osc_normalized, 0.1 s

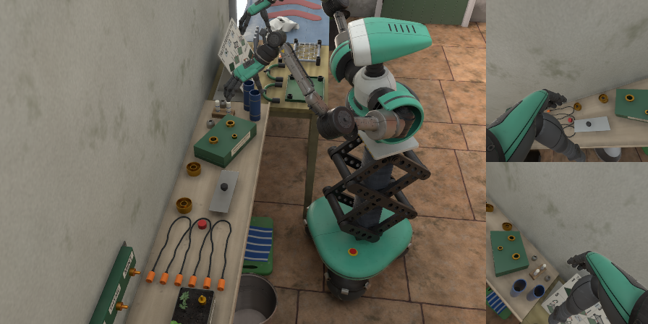R 442 -376 396, 2 5 -100, 100 -8 2, 96, tips 15 -12 123, 21 106 124, 4 106 125, -13 107 122, -28 104 102. L 595 110 420, 0 0 -100, -100 0 0, 96, tips 15 12 123, 21 -106 124, 4 -106 125, -13 -107 122, -28 -104 102. Base. Camera 862 1450 1316, -14 -74 -66, -98 21 -2

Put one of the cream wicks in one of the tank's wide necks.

[-0.024, -0.059, -0.022, 0.030, -0.012, -0.044, -1.00, 0.000, 0.000, 0.000, 0.000, 0.000, 0.000, 0.000, 0.000, 0.000, 0.000, 0.000, 0.000, 0.000, 0.000, 0.000, 0.000, 0.000, 0.000, 0.000, 0.000, 0.000, -1.00, 0.000, 0.000, 0.000, 0.000, 0.000, 0.000, 0.000, 0.000, 0.000, 0.000, 0.000, 0.000, 0.000, 0.000, 0.000, 0.000, 0.000, 0.000]
